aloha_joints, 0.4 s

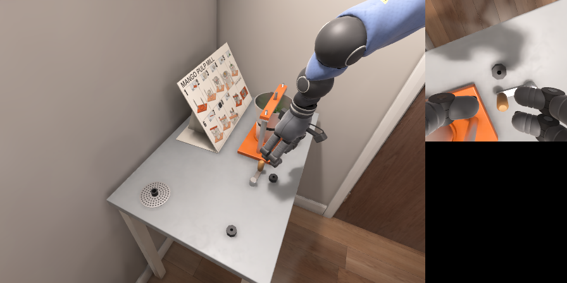R joints 123 34 -128 117 -60 9 77, 712 -175 114, 12 1 -99, -3 100 1, 36, tips 0 -30 159, 15 28 160, -15 29 161. Torso joints 562. Base. Camera 453 281 618, 59 -44 -68, -60 -80 -1
[2.145, 0.592, -2.226, 2.051, -1.051, 0.162, 1.347, 0.23, 0.000, -0.030, 0.159, 0.015, 0.028, 0.160, -0.015, 0.029, 0.161, 0.562, 0.000, 0.000, 0.000]

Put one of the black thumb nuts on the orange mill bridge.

[2.021, 0.571, -2.215, 1.971, -1.063, 0.193, 1.136, 0.23, 0.000, -0.030, 0.159, 0.015, 0.028, 0.160, -0.015, 0.029, 0.161, 0.561, 0.000, 0.000, 0.000]
